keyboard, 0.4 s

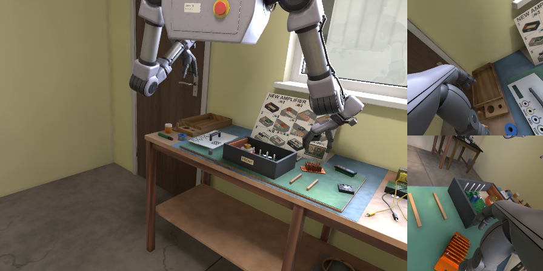R 521 421 1139, 0 100 -1, -99 0 15, 71, tips 15 3 124, 24 90 125, 5 90 126, -11 40 66, -27 38 59. L -62 182 1459, 0 100 0, -43 0 -90, 96, tips 15 12 123, 26 -105 124, 5 -106 125, -16 -106 122, -40 -102 103. Base. Camera 536, 2 32 95, 100 -7 0

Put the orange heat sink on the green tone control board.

R> a1 f54 s1
